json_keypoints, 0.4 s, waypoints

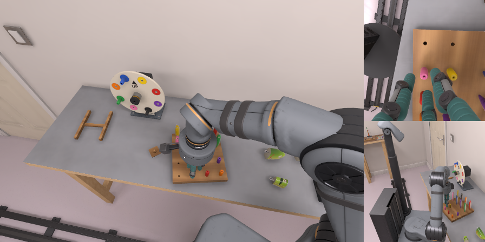R 227 307 80, 0 0 -100, 17 98 0, 29. Base. Camera 3 210 669, 51 33 -79, 55 -84 0
{"arm": {"points": [227.3, 307.7, 200.1, 223.2, 283.5, 80.1, 231.6, 331.4, 80.0]}, "base": [0.0, 0.0, 0.000]}

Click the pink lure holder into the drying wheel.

{"arm": {"points": [227.1, 307.6, 165.7, 223.6, 286.8, 45.8, 230.9, 327.8, 45.7]}, "base": [0.0, -0.1, 0.000]}
